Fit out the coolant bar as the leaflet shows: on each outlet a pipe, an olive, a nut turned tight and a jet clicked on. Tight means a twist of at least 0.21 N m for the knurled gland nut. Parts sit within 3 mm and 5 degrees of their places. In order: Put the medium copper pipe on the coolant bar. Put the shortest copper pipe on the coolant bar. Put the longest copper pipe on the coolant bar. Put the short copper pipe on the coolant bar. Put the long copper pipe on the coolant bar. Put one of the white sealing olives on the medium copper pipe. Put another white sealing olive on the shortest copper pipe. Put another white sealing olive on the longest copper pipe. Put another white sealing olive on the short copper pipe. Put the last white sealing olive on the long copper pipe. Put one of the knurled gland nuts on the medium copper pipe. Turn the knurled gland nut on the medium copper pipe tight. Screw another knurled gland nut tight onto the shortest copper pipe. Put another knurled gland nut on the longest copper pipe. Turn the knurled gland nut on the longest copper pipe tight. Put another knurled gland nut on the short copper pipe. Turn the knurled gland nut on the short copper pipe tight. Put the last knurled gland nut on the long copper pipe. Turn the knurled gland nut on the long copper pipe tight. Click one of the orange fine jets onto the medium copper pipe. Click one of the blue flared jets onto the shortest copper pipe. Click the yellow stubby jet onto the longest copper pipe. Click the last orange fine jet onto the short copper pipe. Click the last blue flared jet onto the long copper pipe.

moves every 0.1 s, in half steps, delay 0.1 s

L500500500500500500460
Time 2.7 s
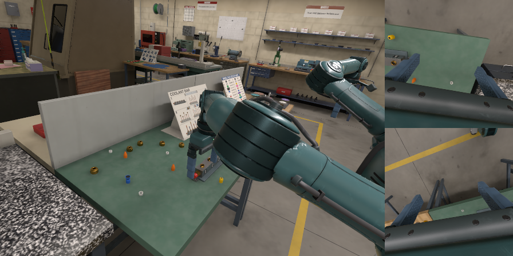C525 R669566467500600500437500422110e611521420 L518596382500600500437500423110e522528308

L497498485498488499460
L491494461495468493460
L486490442495452491460
L486490436495444488460
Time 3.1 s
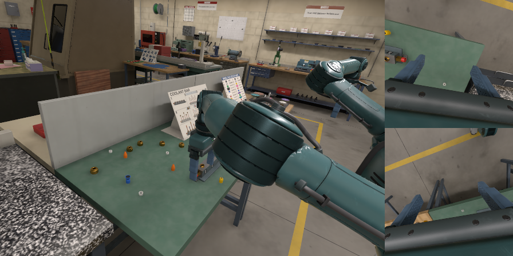C525 R669566467500600500437500422110e611521420 L517595377503600498449500414087e522528305

L487490440496442486463
L488490443497440485500e495496444
L488492446497440485500e497496441
L488490449499440486500e499500439
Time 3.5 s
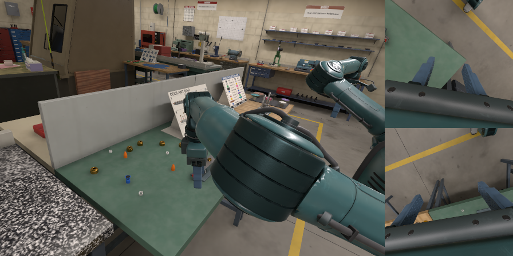C525 R669566467500600500437500422110e611521420 L515593364514599499490500400051e520528292

L488492451500440484500e500506435
L487492453503440484500e502508432
L489492454504440485500
L487490456506440487500
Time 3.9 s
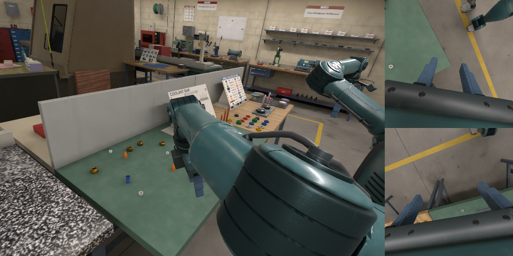C525 R669566467500600500437500422110e611521420 L512591354523597509534500406045e520528279

L487492456507440488500
L486492457507442488500e513532422
L486490457509442489500
L483490458510440490500
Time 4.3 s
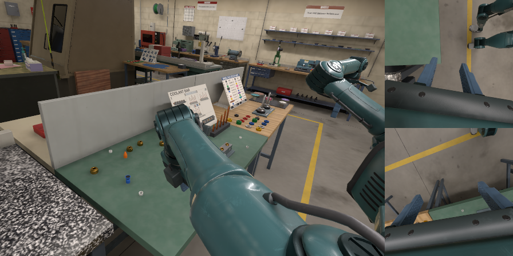C525 R669566467500600500437500422110e611521420 L509589345524594525571500430045e523533262

L482490456512440492500
L482492456512440492500
L480492455512440495500
L479490454514440496500
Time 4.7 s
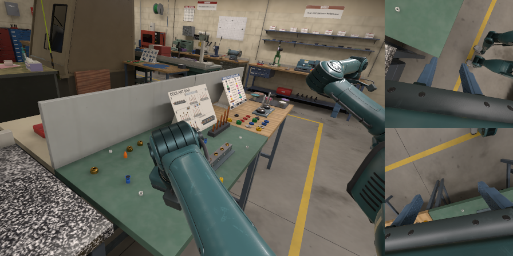C525 R669566467500600500437500422110e611521420 L506587335514590542595500468045e529541246

L478490451514440499500
L477490447514440499500
L473490444513440500500
L473488441514440502500
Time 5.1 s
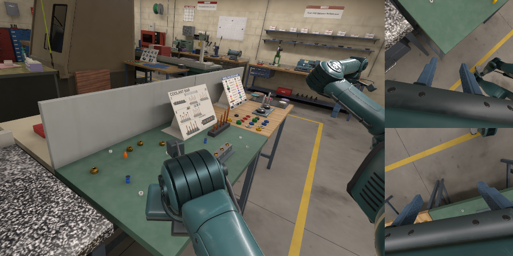C525 R669566467500600500437500422110e611521420 L501584324494584553599500511045e539555232

L476488441513444503500
L478490442510450503500
L482494459506466502500
L491498482
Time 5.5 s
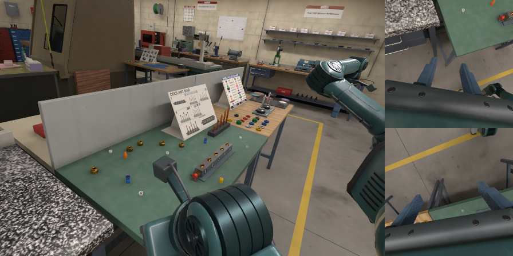C525 R669566467500600500437500422110e611521420 L496582312470579554588500548045e549567224

L497500497500498500500
hold
R500500500500500500460
R520500501496500492460
R551500501490502481460
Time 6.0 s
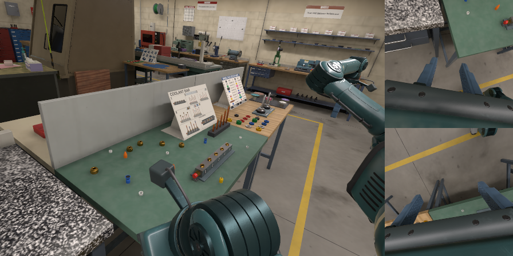C525 R669566467500600500437500422110e611521420 L495582311469579553586500551045e550568224

R581498500484504469460 L502500501
R601492498479506459460
R613480492474506453462
R620468487470506449500
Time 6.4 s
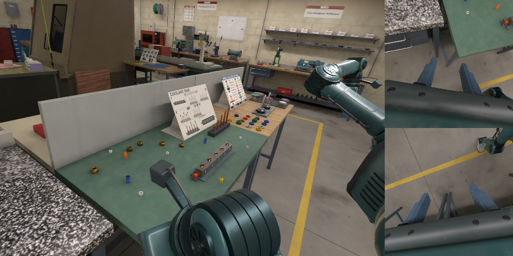C525 R684565467521597490436506424074e615526428 L495582311469579553586500551045e550568224

R619454482467506446500
R612440478465508448500e541542544
R597426474464510449500
R585414469464512449500
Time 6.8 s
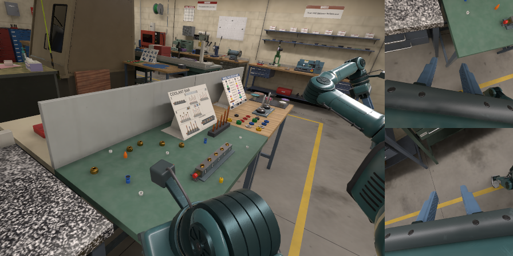C525 R709556465553578467435513425045e623536439 L495582311469579553586500551045e550568224

R568404468464514449500
R552394468463516451500
R534386468463518451500
R518380468464520452500e540532520
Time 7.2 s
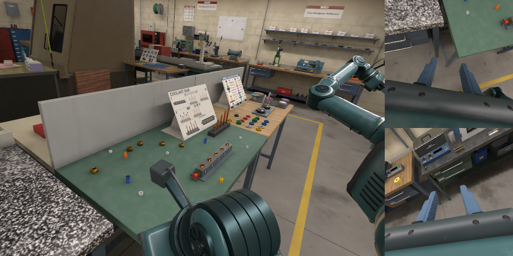C525 R725536458571543445433517427045e633545446 L495582311469579553586500551045e550568224

R497378469466524453500e540528518
R476376470467528452500e543528517
R456378471469532453500e543526514
R439382473473534454500e538520511
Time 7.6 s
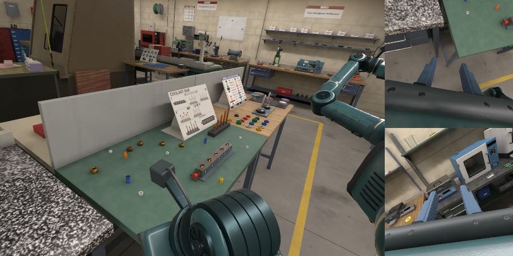C525 R725510452568502427429525434045e641551450 L495582311469579553586500551045e550568224

R421388473476536454500
R405396476479538454500
R392408480484538453500
R382420483487540453500
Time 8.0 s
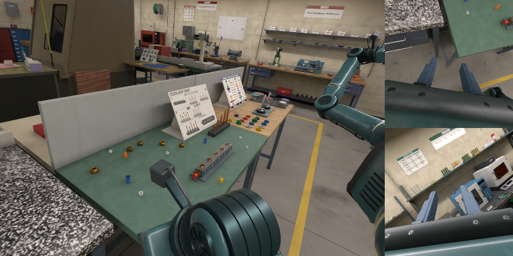C525 R710486446542469415424539448045e649555453 L495582311469579553586500551045e550568224

R372434485489542454500
R367448488493542455500
R363462493496542455500e526496503 Le500498500
R359474498499544455500e526494500
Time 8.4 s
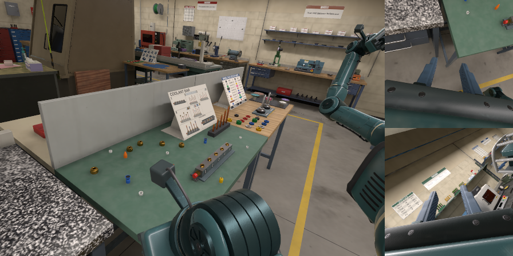C525 R683471443503455411429562466045e657556454 L495582311469579553586500551045e550568224

R361488502501544454500e526494500
R364500507503544453500
R368514512504544454500
R372526516509546455500
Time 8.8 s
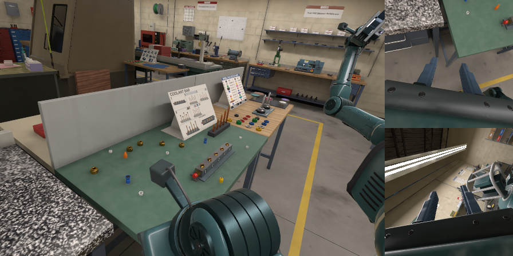C525 R654468443461461416446583487045e662554454 L495582311469579553586500551045e550568224

R380536523510546456500
R390546529512546458500
R400556536514546457500e520488498
R409562541519546458500e515488497
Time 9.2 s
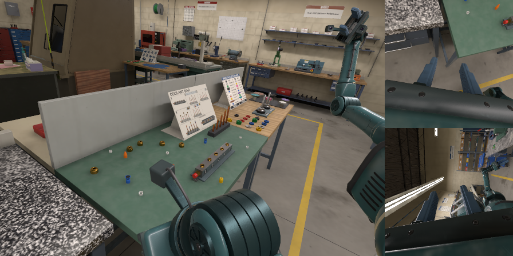C525 R628475447427485433474596506045e668552454 L495582311469579553586500551045e551568224

R422568544522546461500e515494497
R434576549523544462500
R448582556528544463500
R460586561532542464500
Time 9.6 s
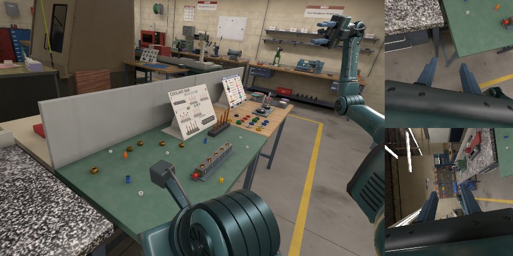C525 R611490457410517461508597524045e671551454 L495582311469579553586500551045e550568224

R475592562537538465500
R485598563541532466500
R497604560547524466500
R508610553549516466500
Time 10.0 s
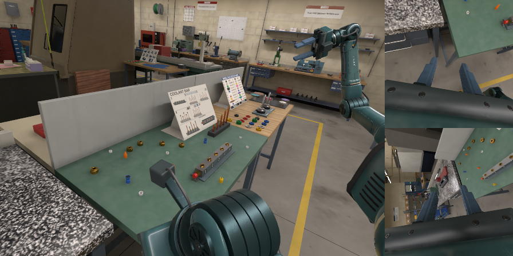C525 R604510470411546495540582541045e677553453 L495582311469579553586500551045e550568224

R517616542549504466500
R523624532548494464500
R528628516545486465500
R533628501541478466500
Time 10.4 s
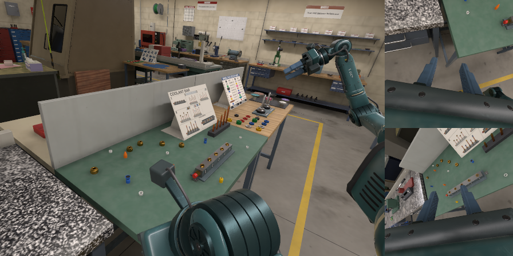C525 R607534480425563520559550564045e690559450 L495582311469579553586500551045e550568224

R537626484534472468500
R540622471529468472500
R540612461523468475500
R540600455517470480500
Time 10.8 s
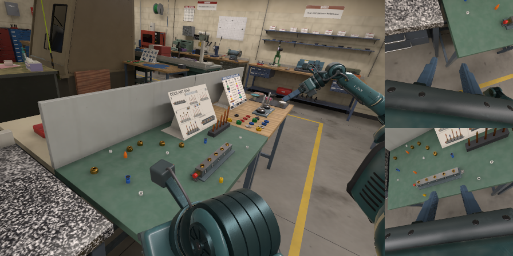C525 R615561477436573526552516584045e713552437 L495582311469579553586500551045e550568224

R536584457511474483500e539458449
R530568460507478488500
R520542473504486493500
R509518486501494496500
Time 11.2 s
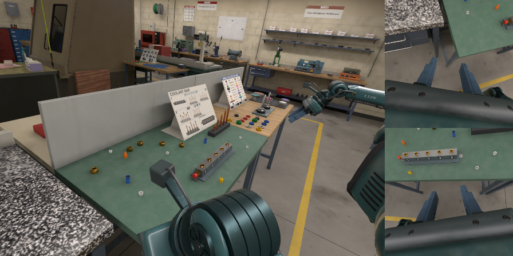C525 R622579469441578522536501593045e723541426 L495582311469579553586500551045e551568224

R503504497
hold
hold
hold
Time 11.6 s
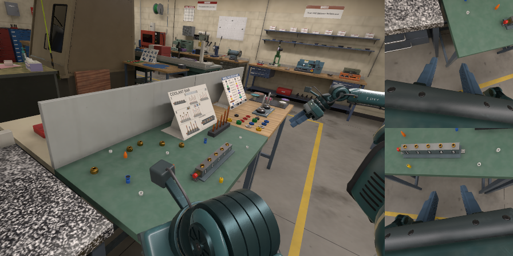C525 R624582467442579521533500594045e724540424 L495582311469579553586500551045e551568224

L500502500
R500510500e499512502 L500512500e500516500
R500528500e500528500 L500528500e500532500
R500544500e500540500 L500542500e500542500
R500550500e500542500 L500550500e503544497
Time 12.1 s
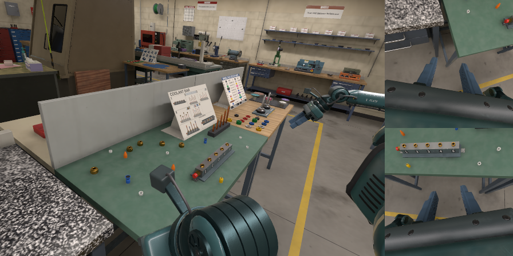C525 R624585467442579521533500594045e724542424 L495585311469579553586500551045e551571224

R500548500e500542500 L500550500e504544498
R500542500e500540500 L500540500e501540498
R498532499e500540500 L500532500e497538500
R500520500e500534500 L500520500e496530502
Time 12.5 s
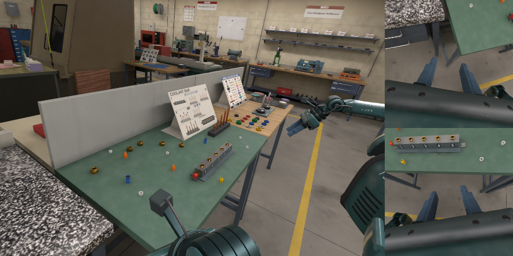C525 R624595467442579521533500594045e724551424 L495595311469579553586500551045e551580223

hold
hold
hold
hold
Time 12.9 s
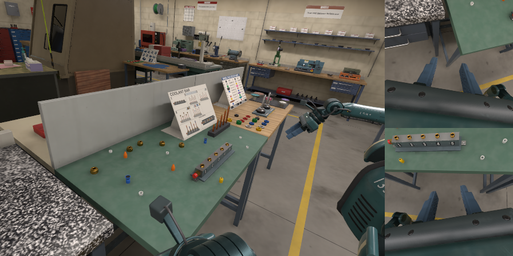C525 R624597467442579521534500594045e724556424 L495597311469579553586500551045e550584224

hold
B501499500
B503495501
B507491502
B511486503
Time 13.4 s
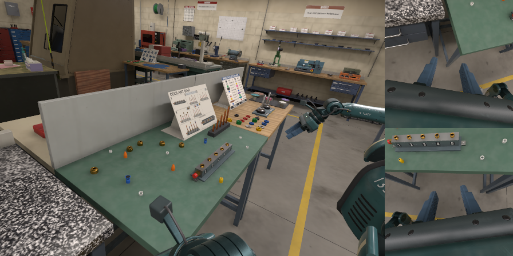C525 R623597468442579521533500594045e724556425 L495597312469579553586500551045e551584225

B514482504
B517477506
B520474506
B522470507
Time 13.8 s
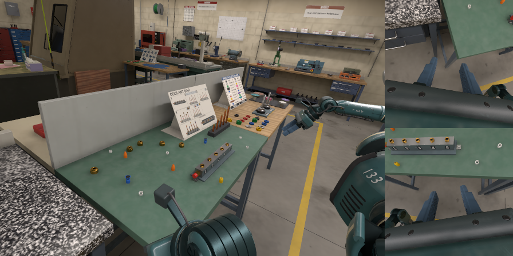C525 R622597477442579520532500595045e723556435 L496597319468579553586500552045e552584233

B524468507
B526465508
B528464508
B529462509
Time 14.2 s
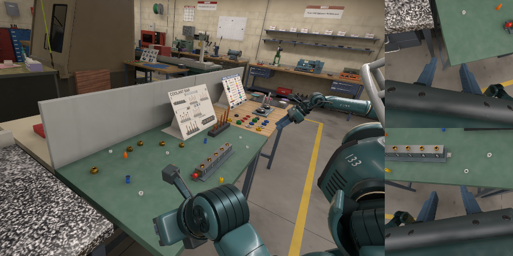C525 R620597493441579519530500595045e721556454 L497597333467579552584500554045e555584248

B529462509
B529462509
B528462509
B528463509
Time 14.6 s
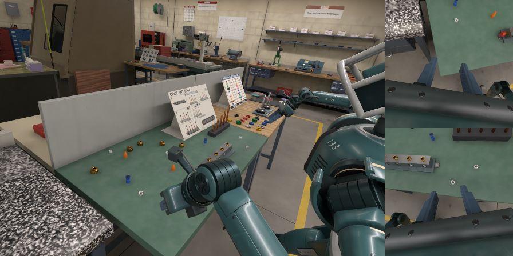C525 R616597513441579517528500596045e718556477 L497597350466579551583500556045e557584266

B527465508
B525468507
B522470507
B520473506
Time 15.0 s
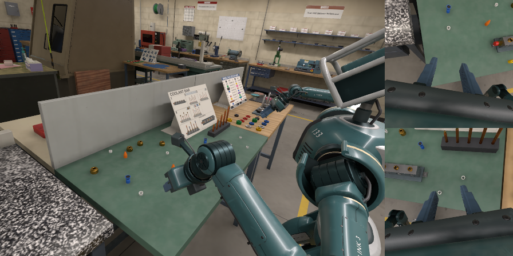C525 R612597532440579516525500597045e715556497 L497597365464579550582500558045e560584283

B518476505
B515481505
B511485504
B507490502
